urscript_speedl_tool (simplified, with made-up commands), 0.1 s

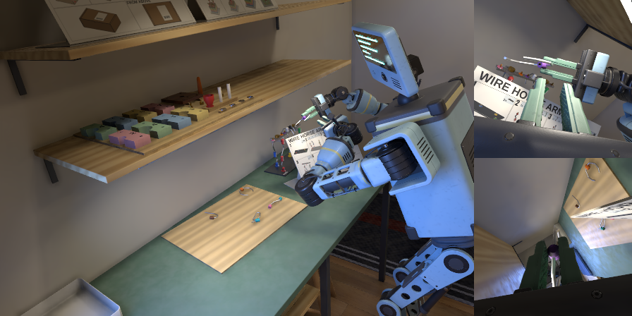R 271 566 1709, -88 37 -29, 41 91 -8, 15. L 326 549 1575, -38 -3 92, 85 -40 34, 20. Base. Camera 916, -5 40 92, 99 12 0

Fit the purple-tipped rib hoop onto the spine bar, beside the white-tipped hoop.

right: speedl(in_tool([0.191, -0.020, 0.012, 0.22, 0.20, -0.65]), a=5)
right: rq_move(255)
left: speedl(in_tool([0.007, -0.007, -0.016, -0.14, -0.10, 0.71]), a=5)
left: rq_move(208)
set_base([0.000, 0.000, 0.00])
